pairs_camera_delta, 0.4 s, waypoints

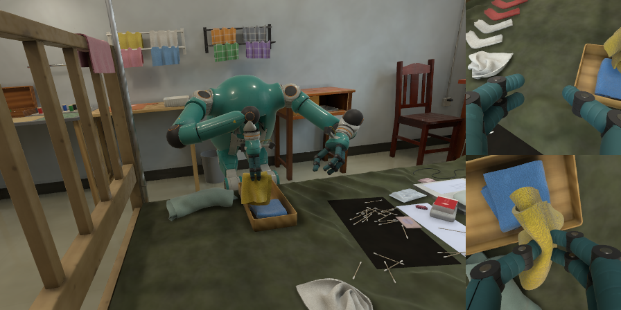R 88 81 1019, 10 97 23, -4 24 -97, 5, tips 0 -9 145, 12 14 147, -12 13 147. L 316 47 925, -57 78 -25, -42 -2 91, 42, tips 0 30 145, 12 -29 147, -12 -29 147. Base. Camera 597, -6 -94 -32

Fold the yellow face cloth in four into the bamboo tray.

R: position x=+36 y=-7 z=+29 rotation rx=-0.2 ry=-10.5 rz=-1.4 grip=-5 thumb thumb_x=+0 thumb_y=+11 thumb_z=-5 index index_x=+0 index_y=-9 index_z=-3 middle middle_x=+0 middle_y=-8 middle_z=-3 | L: position x=+0 y=-1 z=+0 grip=+1 thumb thumb_x=+0 thumb_y=+0 thumb_z=+0 index index_x=+0 index_y=+0 index_z=+0 middle middle_x=+0 middle_y=-1 middle_z=+0
